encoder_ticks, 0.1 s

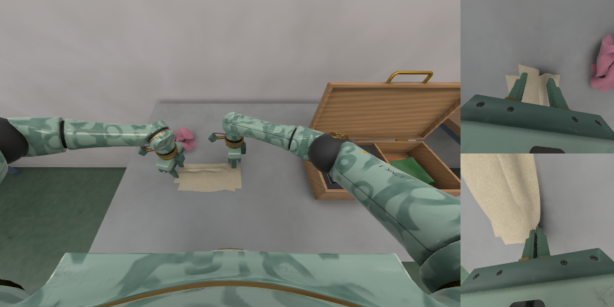R joints 68 4 -86 59 104 -101 -4, 470 -15 25, -17 -1 -99, 99 1 -17, 3. L joints 84 41 -112 99 -125 74 -61, 434 214 38, -1 0 -100, 97 -23 0, 40. Torso joints 385. Base. Head 0 54. Camera 123 0 591, 58 0 -81, 0 -100 0
2817,2091,1068,2718,3237,903,2003,3,3002,2517,770,3178,630,2886,1358,40,385,0,0,2048,2049,2667

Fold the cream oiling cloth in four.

2817,2091,1068,2718,3237,903,2003,6,2999,2514,769,3175,628,2883,1356,40,385,0,0,2048,2048,2667
